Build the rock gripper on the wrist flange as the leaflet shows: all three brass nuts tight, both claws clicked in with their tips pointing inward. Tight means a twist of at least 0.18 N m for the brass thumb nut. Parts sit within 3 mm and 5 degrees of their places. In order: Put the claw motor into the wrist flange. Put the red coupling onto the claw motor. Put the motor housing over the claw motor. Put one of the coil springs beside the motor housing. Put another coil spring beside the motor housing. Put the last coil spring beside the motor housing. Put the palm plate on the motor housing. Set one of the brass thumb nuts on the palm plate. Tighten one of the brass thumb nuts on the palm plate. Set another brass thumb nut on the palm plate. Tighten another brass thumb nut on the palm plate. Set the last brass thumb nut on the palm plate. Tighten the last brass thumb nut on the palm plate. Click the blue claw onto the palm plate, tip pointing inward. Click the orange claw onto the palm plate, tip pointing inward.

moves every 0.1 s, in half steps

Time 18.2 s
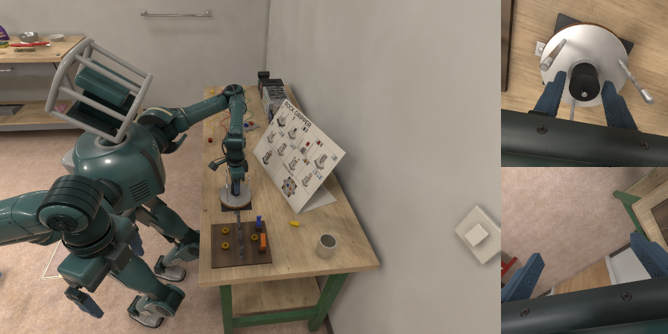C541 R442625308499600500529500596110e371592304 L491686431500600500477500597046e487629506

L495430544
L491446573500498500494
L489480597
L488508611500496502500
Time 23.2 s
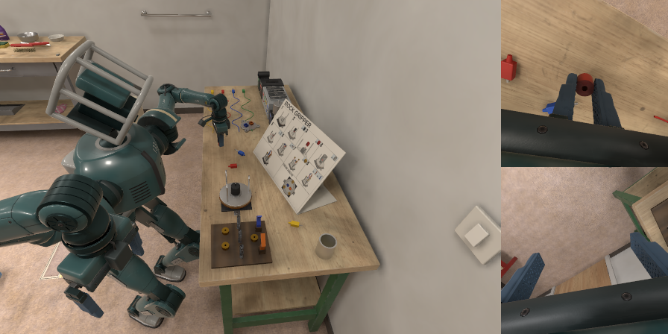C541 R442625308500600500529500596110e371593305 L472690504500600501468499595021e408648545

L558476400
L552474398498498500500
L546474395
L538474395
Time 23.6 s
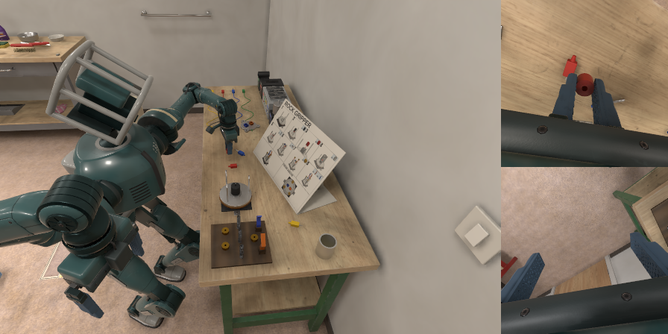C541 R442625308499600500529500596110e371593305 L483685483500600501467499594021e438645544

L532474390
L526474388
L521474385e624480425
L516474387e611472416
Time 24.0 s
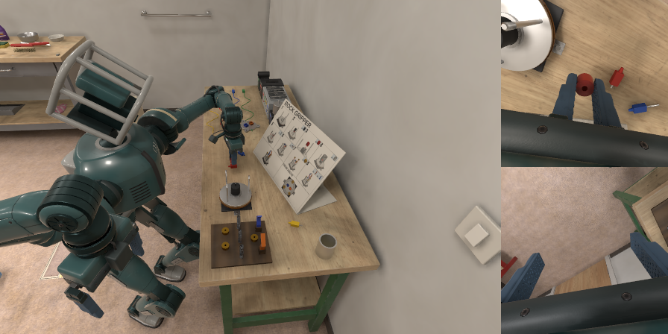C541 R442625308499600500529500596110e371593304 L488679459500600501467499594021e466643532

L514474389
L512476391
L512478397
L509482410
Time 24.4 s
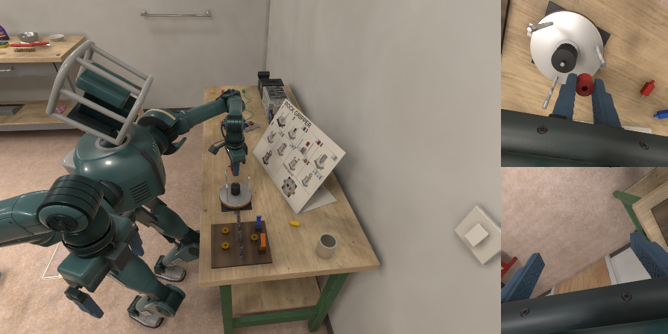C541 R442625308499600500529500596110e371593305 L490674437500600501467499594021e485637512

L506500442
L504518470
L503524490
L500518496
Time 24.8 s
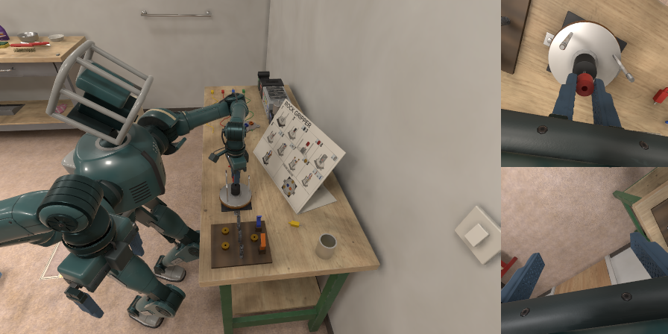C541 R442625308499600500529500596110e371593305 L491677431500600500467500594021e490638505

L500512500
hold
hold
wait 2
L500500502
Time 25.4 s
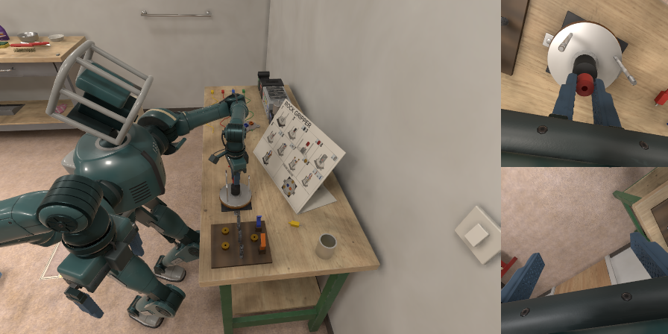C541 R442625308499600500529500596110e371593304 L491678431500600500467500594021e489638505

L500504502
L500508500
L500512500
L500512500
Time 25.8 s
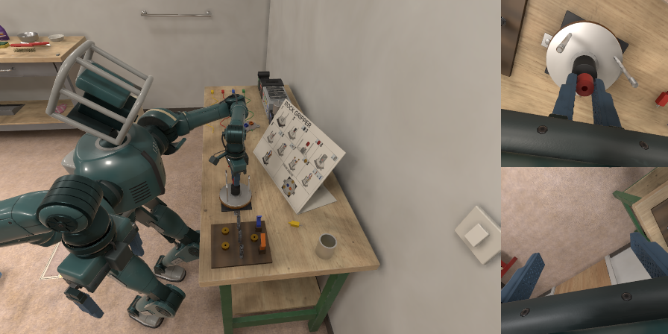C541 R442625308499600500529500596110e371593304 L491680432500600500467500594021e489639505

L500512500
L500512500
L500512500
L500510500
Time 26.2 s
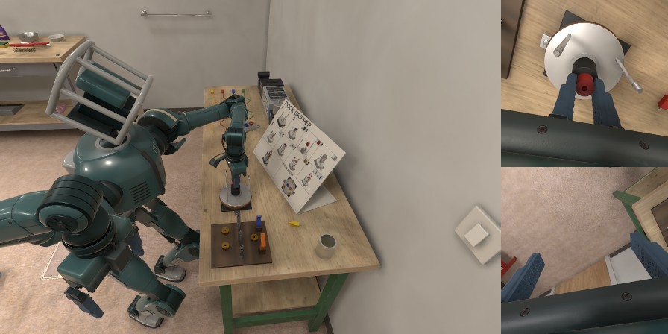C541 R442625308499600500529500596110e371593304 L491682432500600500467500594021e489640506

L500508500
hold
hold
L500502500500500500512
hold
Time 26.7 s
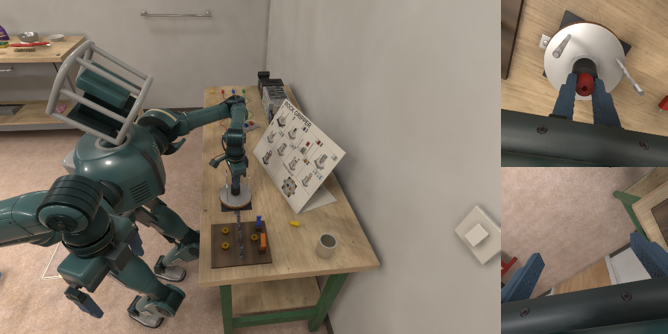C541 R442625308499600500529500596110e371593304 L491683432500600500467500594024e489641506

hold
hold
L500496500
L502478498500498502500
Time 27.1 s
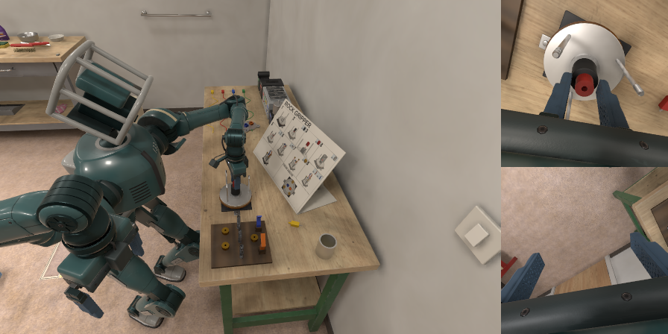C541 R442625308499600500529500596110e371593304 L491683432500600500467500594033e489641506

L511460493500494504540
L534462472495476510540
L562476450491456517538e517490463
L579494436488444521500
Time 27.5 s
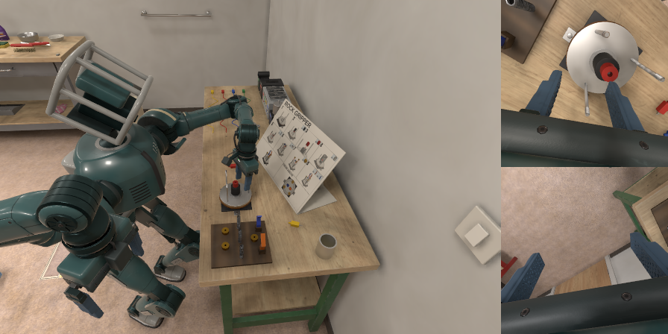C541 R442625308499600500529500596110e371593305 L500676425491599495448500585061e491638501

L585500432486442521500
L587504430483440519500
L587504430479440516500
L590504428477440514500
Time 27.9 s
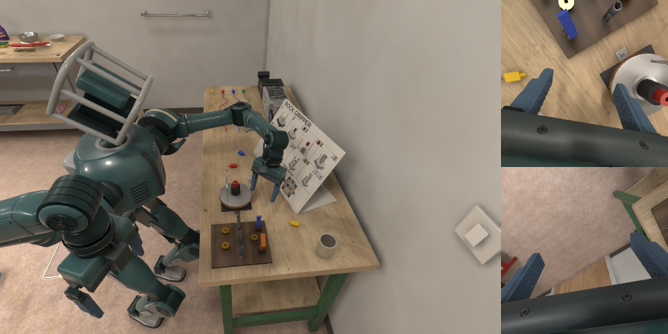C541 R442625308500600500529500596110e371593305 L518676410483596476417499556077e496640491

L592502429477440510500
L592502429475440508500
L594502427473438506500
L598504427474438502500
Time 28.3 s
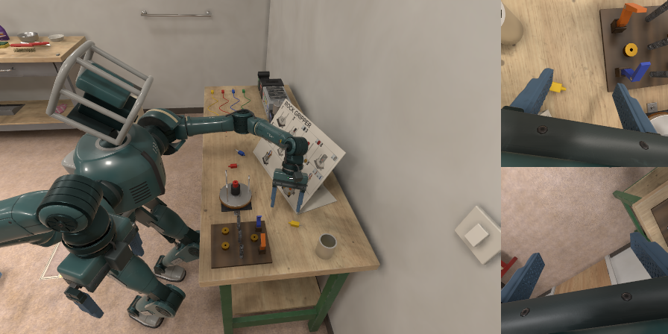C541 R442625308499600500529500596110e371593305 L537677395492589455401499516077e498643481

L598502429474440500500
L600500429472440498500
L599500433472440494500
L597500437475442490500
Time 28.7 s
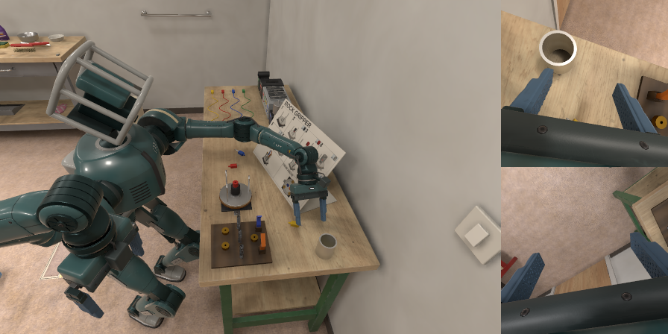C541 R442625308499600500529500596110e371593305 L557677382515579440403499474077e499646471

L586500444477448490500
L563510461483462491500
L540520475490476493500
L519524489496488496500
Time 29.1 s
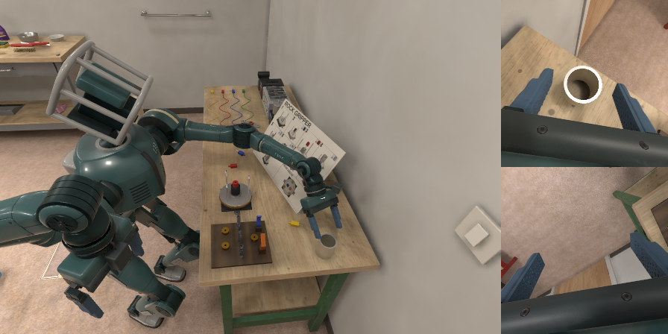C541 R442625308499600500529500596110e371593305 L569679374533572439412500452077e499648462

L506520496
L502512500
hold
hold
hold
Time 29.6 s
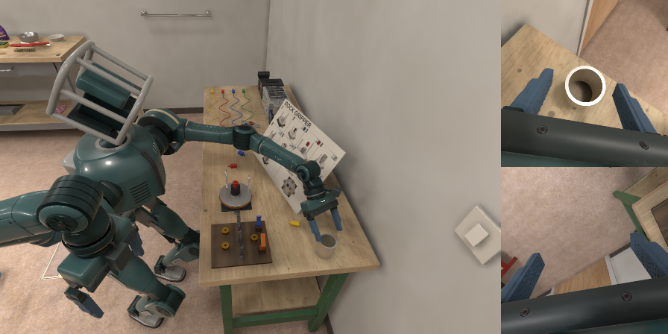C541 R442625308499600500529500596110e371593305 L569682374534571439413500451077e499649462

Re498492496 L499514490
L499528484
L499538486
L500540496
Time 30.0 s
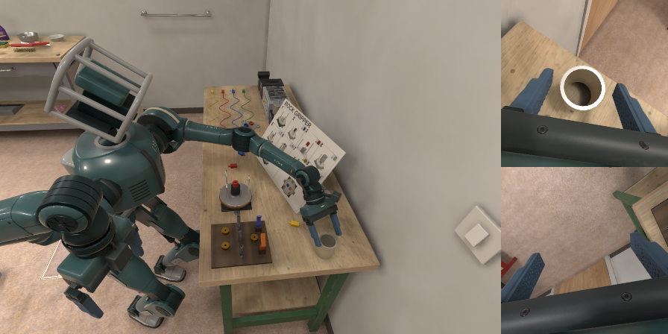C541 R442625308499600500529500596110e371592304 L569686372534571439413500452077e498650459

L500530500
L500520500
L500510500
hold
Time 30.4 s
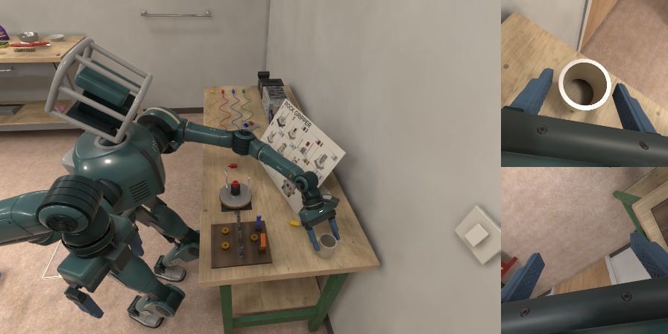C541 R442625308499600500529500596110e371592304 L569691372534571439413500451077e498653459

L500500500
hold
L500500500500500500474
hold
hold
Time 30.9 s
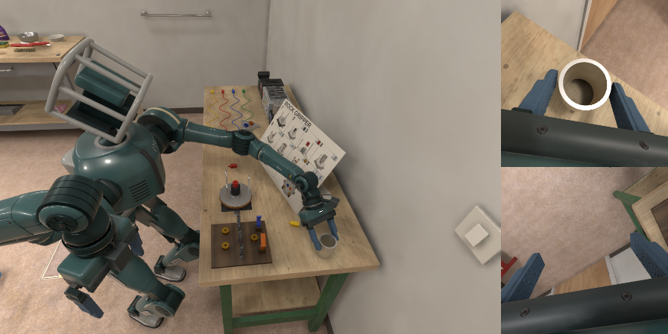C541 R442625308499600500529500596110e371592304 L569691372534571439413500451062e498653459

hold
hold
hold
L500496500
L500478500500500500490
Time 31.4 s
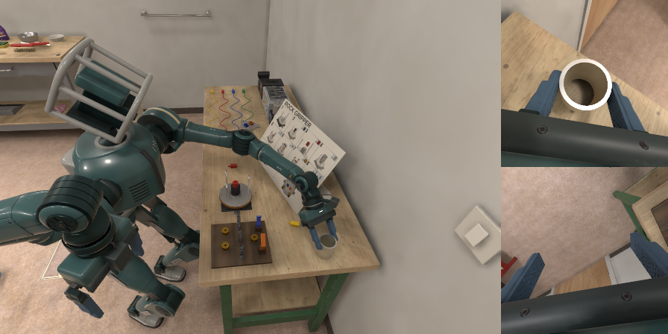C541 R442625308499600500529500596110e371592304 L569691372534572439413500451057e498653459

L496452502500502500500
L483424511498512500500
L466410524498524500500
L443418540500538500500
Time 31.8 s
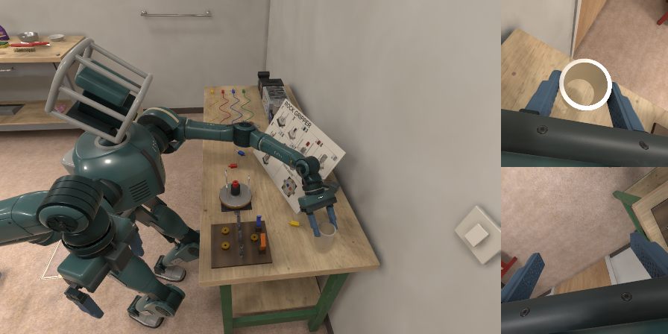C541 R442625308499600500529500596110e371592304 L564676375527571435408500462057e499647464

L422438550500550500500
L407458561500560502500
L403470567500564502500
L401476567500564502500
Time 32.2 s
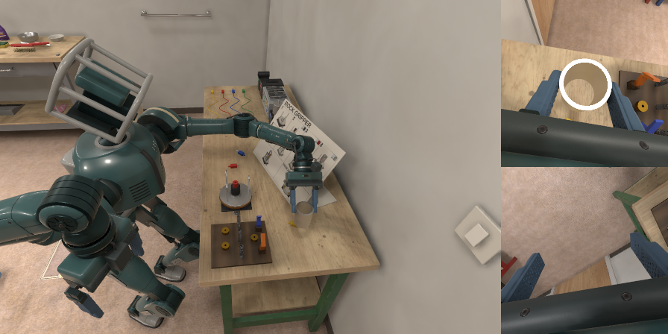C541 R442625308499600500529500596110e371592304 L545667388499571430400500502057e498647479

L401478569500564502500
L400478571500564502500
L402478573500566502500
L402476573500566502500
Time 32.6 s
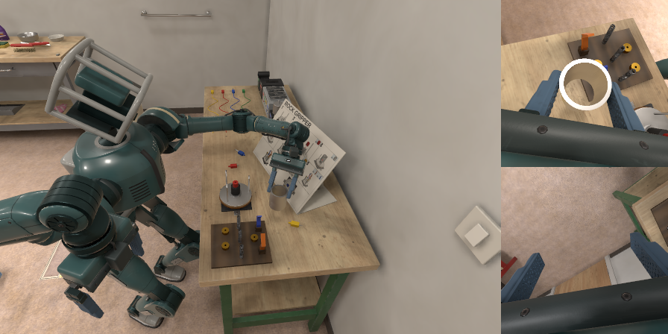C541 R442625308499600500529500596110e371592304 L525663402468571438411500546057e496648489

L402476575500566502500
L402476575500564500500
L402478577500564502500e490496529
L404482579500566502500e490496527
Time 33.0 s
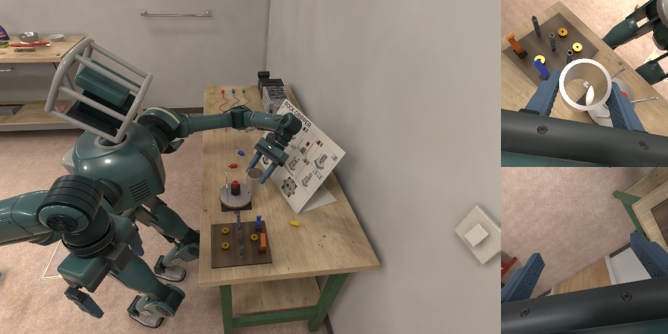C541 R442625308499600500529500596110e371592304 L505658418444571458440500580057e494648495

L408492577500564502500e487484533
L421524568500556502500e485496535
L440556554500542502500e483502537
L466576532500526502500e488516523
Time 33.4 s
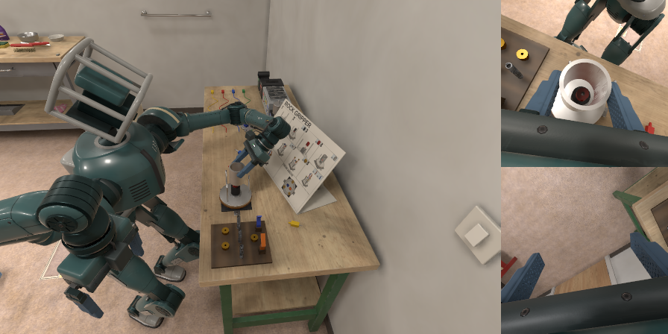C541 R442625308499600500529500596110e371592304 L491665431433571480471500596057e491647503

L487576513e491522515
L498564502
L500546500
L500530500
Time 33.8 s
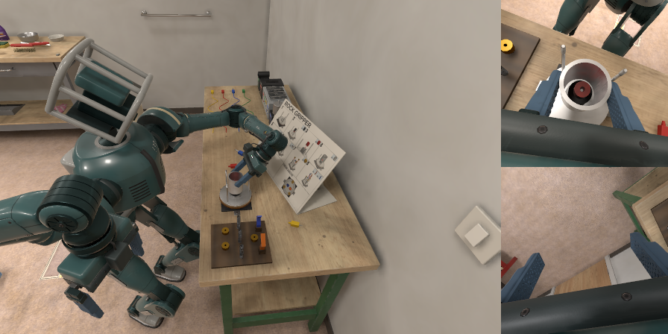C541 R442625308499600500529500596110e371592304 L490677431432571481474500596057e490652505

L500520500
hold
hold
L500500500
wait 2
L500500500
L502502500
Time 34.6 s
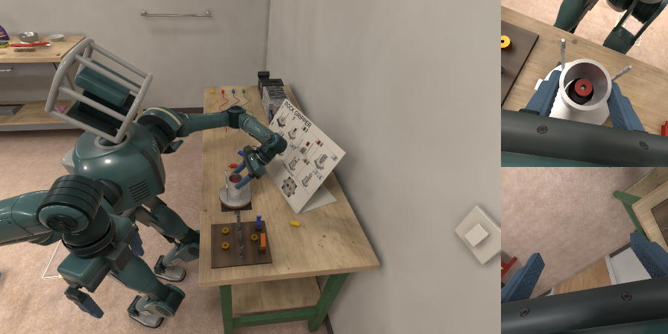C541 R442625308499600500529500596110e371592304 L490679431432571481474500596057e489653505

L502506500
L500508500
L500508500
L500508500
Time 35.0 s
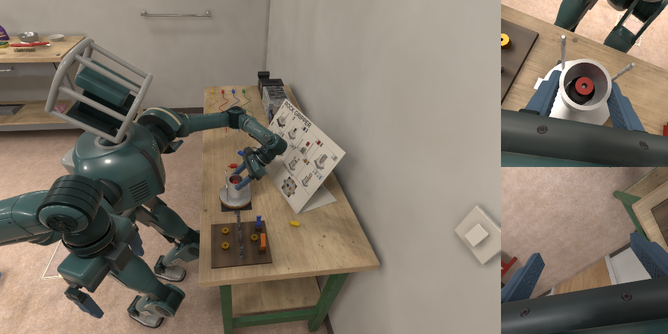C541 R442625308499600500529500596110e371592304 L490680431432571481474500596057e489654505

L500510500
L500510500
L500508500
L500508500
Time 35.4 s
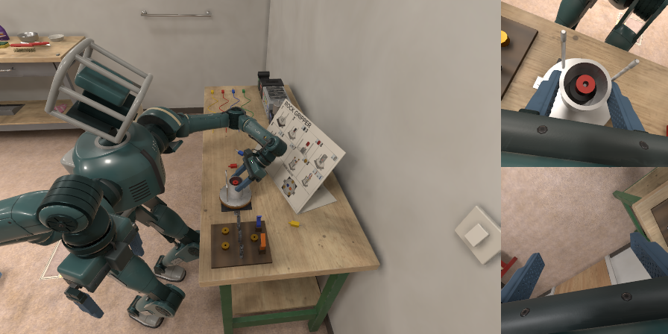C541 R442625308499600500529500596110e371592304 L490682431432571481474500596057e489654505

hold
hold
hold
L500500500
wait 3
L500500500500500500511
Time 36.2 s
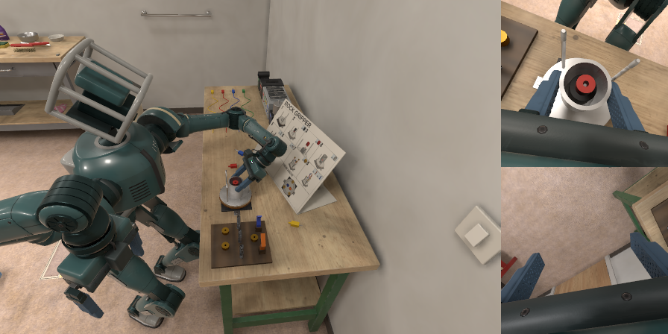C541 R442625308499600500529500596110e371592304 L490682431432571481474500596057e489654505

hold
hold
hold
L500492500
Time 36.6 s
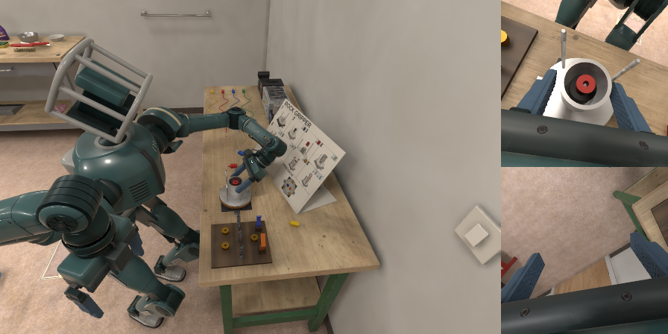C541 R442625308499600500529500596110e371592304 L490682431432571481474500596068e489654505

L500474500
L501454492502500494500
L504436468505504480500
L506440442509508465462
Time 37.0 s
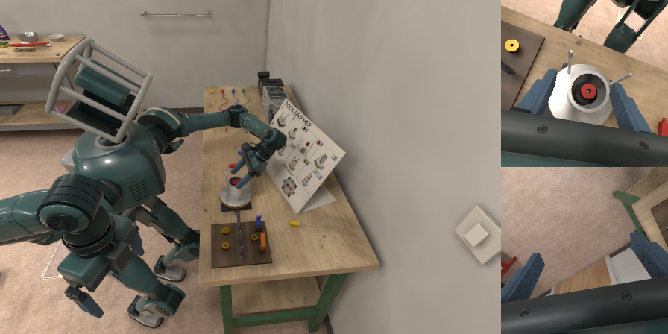C541 R442625308499600500529500596110e371592304 L491672427438577484475500597067e491650502

L508466416512512451500
L512490399512514441500e529426408
L514502393511514435500e522420399
L516508397509514434500e511432401
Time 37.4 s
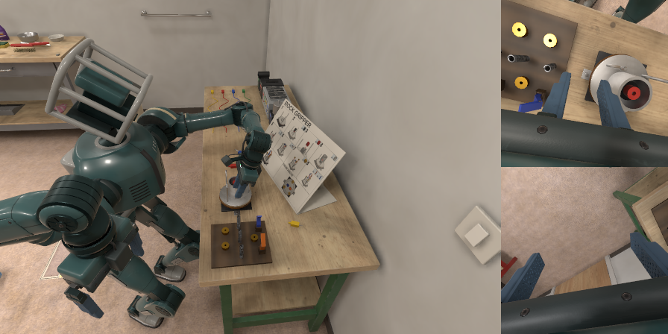C541 R442625308499600500529500596110e371592304 L493670407475597496485500599031e497637484

L513524409506512442500
L511540431505508458500
L507548462502504476500
L503548490
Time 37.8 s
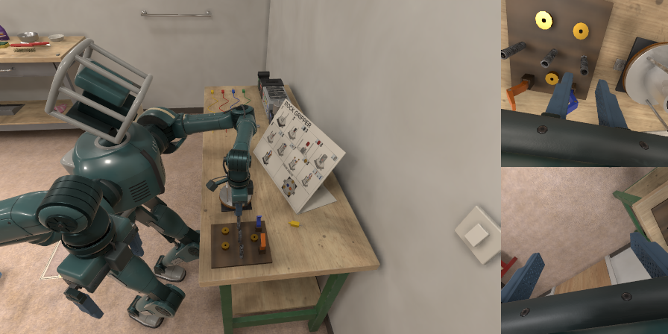C541 R442625308499600500529500596110e371592304 L495678395500600500490500599030e498632469

L500538502
L500522502
L500510500
hold
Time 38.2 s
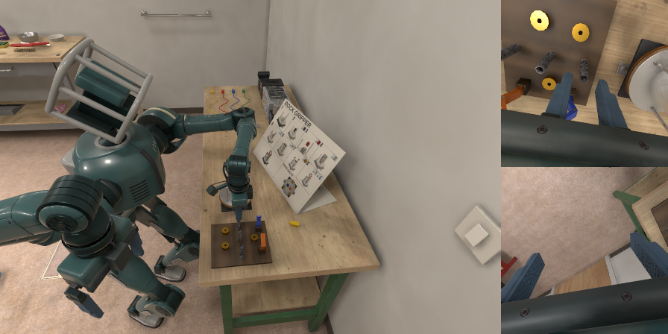C541 R442625308499600500529500596110e371592304 L495682395500600500490500599030e498635470

hold
hold
L502514500
L504528500
L504536500
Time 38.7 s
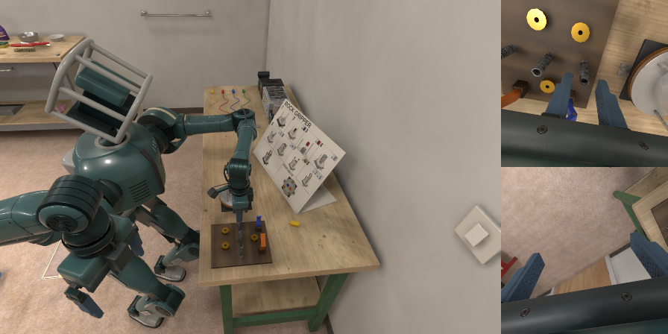C541 R442625308499600500529500596110e371592304 L495686395500600500490500599030e499637470

L502532500
L500526500
L500518500
hold
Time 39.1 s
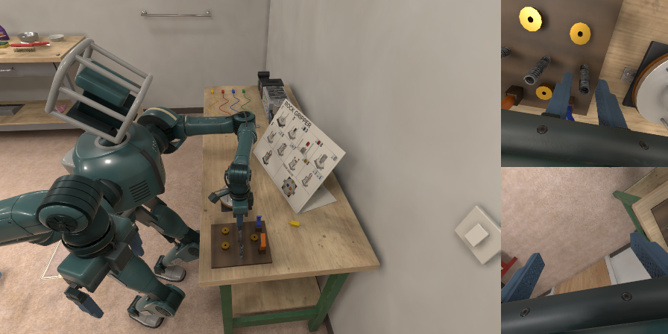C541 R442625308499600500529500596110e371592304 L496690395500600500490500599030e499639470

hold
hold
L500500500500500500477
hold
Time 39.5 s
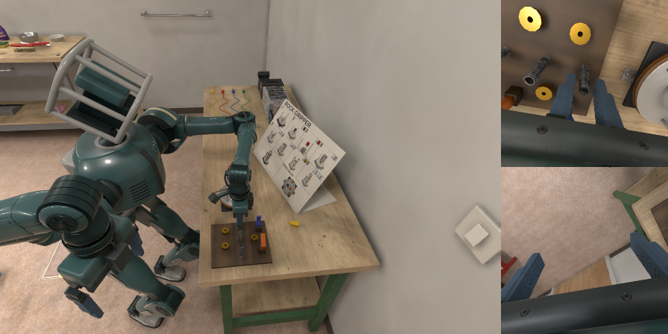C541 R442625308499600500529500596110e371592304 L496690395500600500490500599020e499639470

hold
hold
hold
hold
L500488500
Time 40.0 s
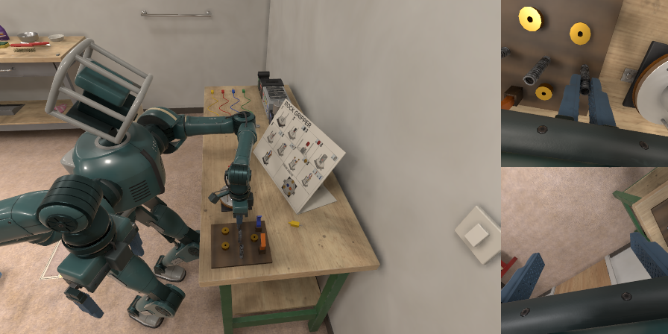C541 R442625308499600500529500596110e371592304 L496690395500600500490500599012e499639470

L500466500
L500436500
L498412502
L495398512500502500500
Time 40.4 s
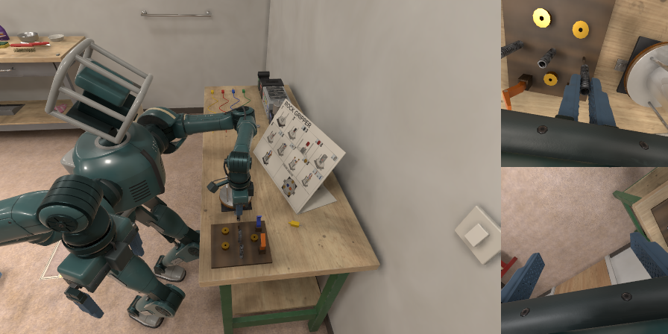C541 R442625308499600500529500596110e371592304 L495676395500600500490500599012e498634470

L490400531500506500500e490448523
L486414555500510500500e484440549
L478434579500514502500e481450573
L473454594502516502500e475464588
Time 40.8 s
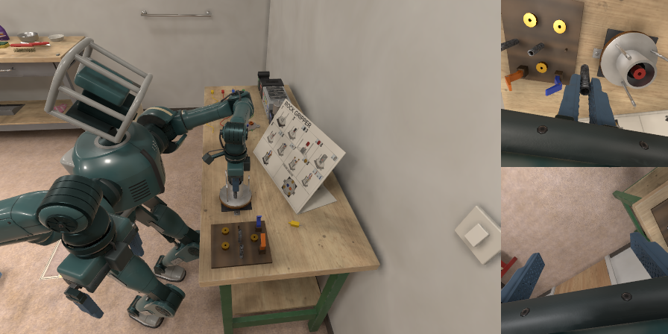C541 R442625308499600500529500596110e371592304 L492660408500600500498501600012e495623479

L468470600502516502500e469474596
L468478602500516500500e465486598
L468482604500518500500
L471484598502516502500
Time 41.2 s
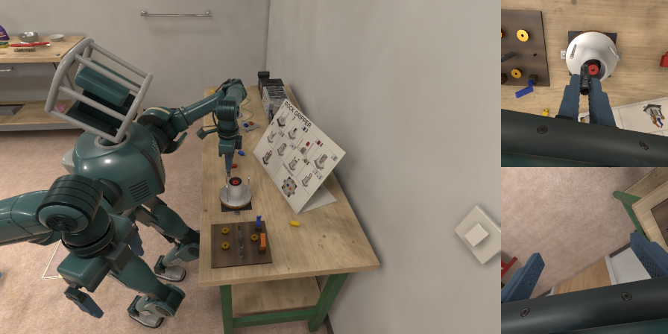C541 R442625308499600500529500596110e371592304 L485655429501600499510501600012e488620500

L474488584502514502500
L481498561502510500500
L489514535502506500500
L497524516
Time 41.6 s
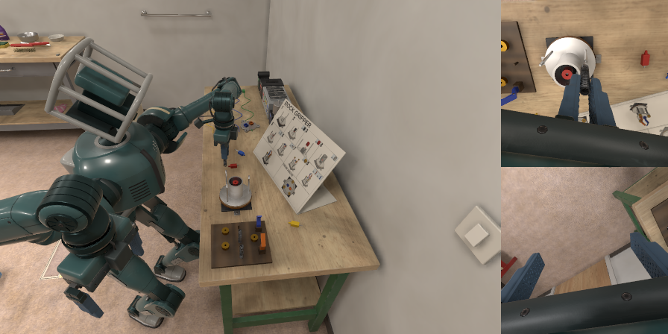C541 R442625308500600500529500596110e371592304 L482656440500600500516500599012e483623511

L500522504
L500514500
hold
L500502500
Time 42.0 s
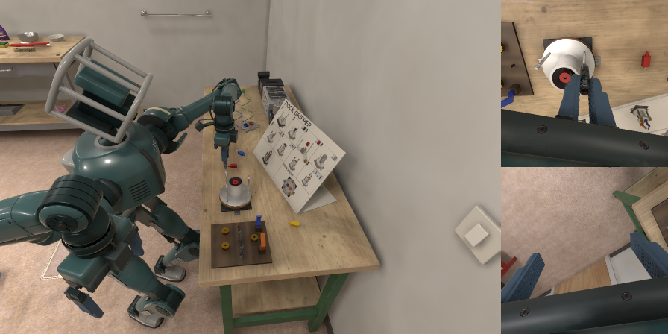C541 R442625308499600500529500596110e371592304 L482658441500600501516499599012e483625512

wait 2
L502502500
L504502498
L506504498
L504506500
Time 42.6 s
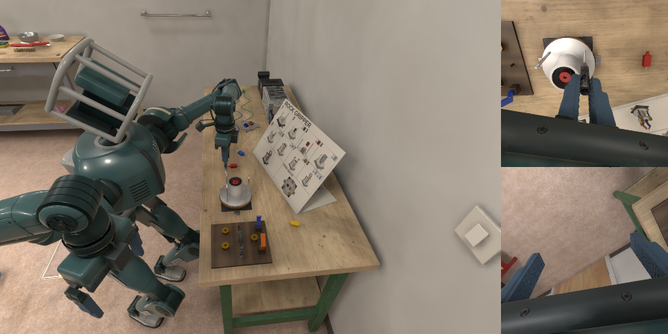C541 R442625308499600500529500596110e371592304 L482659440500600501516499599012e483625512

L500510500
L498510500
L500510500
L500510500
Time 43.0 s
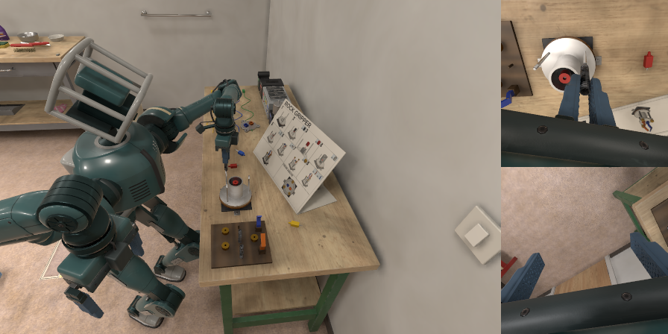C541 R442625308499600500529500596110e371592304 L482661440500600500516500599012e483626512

L500510500
L500508500
L500506500
hold
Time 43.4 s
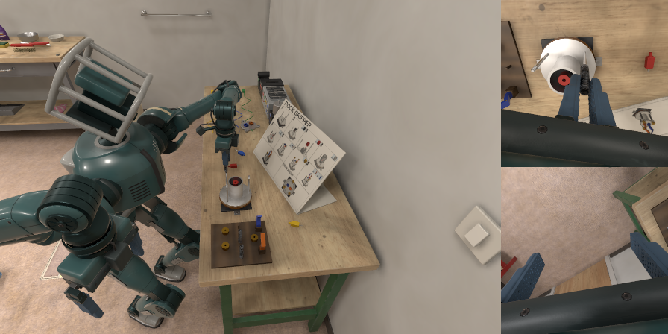C541 R442625308499600500529500596110e371592304 L482663440500600501516499599012e483627513

hold
hold
L500518500
L500536502
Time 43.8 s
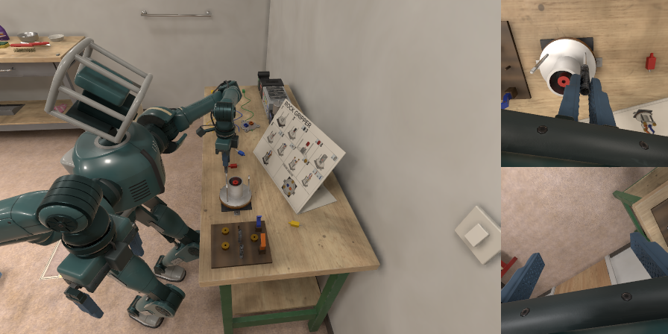C541 R442625308499600500529500596110e371592304 L482665440500600501516499599012e483628513

L500552502e497518512
L500558500e497518512
L500560500
L500556500
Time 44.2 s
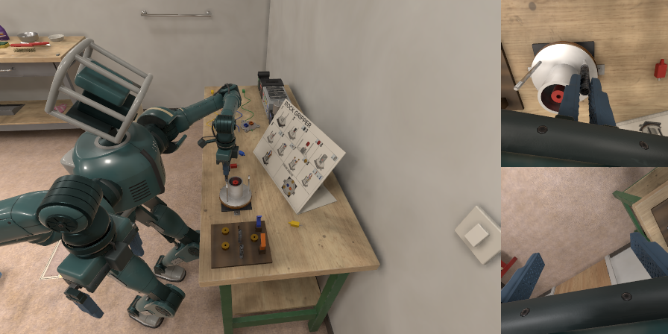C541 R442625308499600500529500596110e371592304 L482677440500600501516499599012e483632514

L500544500
L498530500
L500520500
L500516500500500500510
